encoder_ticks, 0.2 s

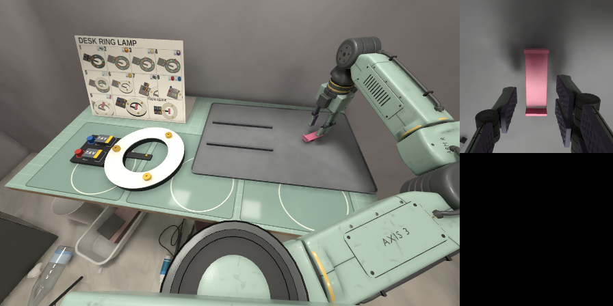R joints 74 97 -81 86 97 -99 -106, 709 -291 75, 0 0 -100, -88 -47 0, 40. Torso joints 587. Base. Head 3 52. Camera 231 4 510, 62 3 -79, 5 -100 0
2894,3155,1127,3023,3149,917,847,40,587,0,0,2048,2078,2639

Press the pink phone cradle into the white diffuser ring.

2896,3133,1114,3031,3129,932,848,40,587,0,0,2048,2080,2639
